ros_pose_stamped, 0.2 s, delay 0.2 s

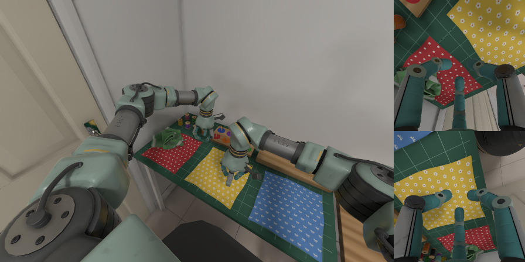R 447 154 919, -2 1 -100, -68 73 2, 30, tips 0 -23 147, 20 12 147, -20 11 147. L 582 381 919, 2 6 -100, -12 -99 -6, 30, tips 0 24 147, 20 -12 146, -20 -11 146. Base. Head 37 39. Camera 95 55 1440, 61 47 -63, 61 -80 0
right_pose: {position: {x: 0.4467, y: 0.1538, z: 0.9189}, orientation: {x: 0.368, y: -0.930, z: -0.008, w: 0.007}}
right_gripper: {position: 0.0298}
right_thumb: {thumb_x: 0.0000, thumb_y: -0.0229, thumb_z: 0.1468}
right_index: {index_x: 0.0198, index_y: 0.0116, index_z: 0.1467}
right_middle: {middle_x: -0.0198, middle_y: 0.0113, middle_z: 0.1467}
left_pose: {position: {x: 0.5825, y: 0.3809, z: 0.9191}, orientation: {x: -0.998, y: 0.062, z: -0.008, w: 0.031}}
left_gripper: {position: 0.0304}
left_thumb: {thumb_x: 0.0000, thumb_y: 0.0236, thumb_z: 0.1467}
left_index: {index_x: 0.0201, index_y: -0.0115, index_z: 0.1464}
left_middle: {middle_x: -0.0199, middle_y: -0.0113, middle_z: 0.1464}
base: {forward: 0.0000, left: 0.0000, turn_left: 0.000}
head: {pan: 0.650, tilt: 0.682}

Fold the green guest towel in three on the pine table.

right_pose: {position: {x: 0.4467, y: 0.1538, z: 0.9190}, orientation: {x: 0.368, y: -0.930, z: -0.008, w: 0.007}}
right_gripper: {position: 0.0296}
right_index: {index_x: 0.0197, index_y: 0.0117, index_z: 0.1472}
right_middle: {middle_x: -0.0196, middle_y: 0.0116, middle_z: 0.1469}
left_pose: {position: {x: 0.5771, y: 0.4120, z: 0.9155}, orientation: {x: -0.975, y: 0.218, z: 0.000, w: 0.047}}
left_gripper: {position: 0.0305}
left_thumb: {thumb_x: 0.0000, thumb_y: 0.0234, thumb_z: 0.1467}
left_index: {index_x: 0.0200, index_y: -0.0114, index_z: 0.1464}
left_middle: {middle_x: -0.0201, middle_y: -0.0115, middle_z: 0.1460}
base: {forward: 0.0000, left: 0.0001, turn_left: 0.000}
head: {pan: 0.649, tilt: 0.682}
